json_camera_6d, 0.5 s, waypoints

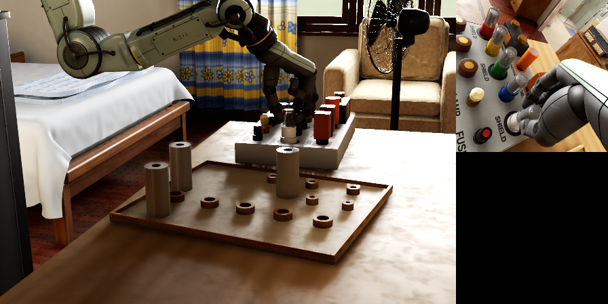R 128 -80 1416, 3 97 26, 90 -14 41, 17, tips 21 36 148, 31 72 149, 7 72 149, -13 52 67. Camera 433, -2 -96 -28
{"arm": {"position": [0.128, -0.080, 1.416], "rotation": [-0.427, -0.220, 0.877, 0.903, -0.140, 0.405], "gripper": 0.017, "thumb": [0.021, 0.036, 0.148], "index": [0.031, 0.072, 0.149], "middle": [0.007, 0.072, 0.149], "ring": [-0.013, 0.052, 0.067]}}

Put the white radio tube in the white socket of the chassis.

{"arm": {"position": [0.128, -0.079, 1.415], "rotation": [-0.426, -0.219, 0.878, 0.904, -0.140, 0.404], "gripper": 0.019, "thumb": [0.020, 0.036, 0.148], "index": [0.031, 0.074, 0.150], "middle": [0.007, 0.073, 0.149], "ring": [-0.013, 0.052, 0.067]}}
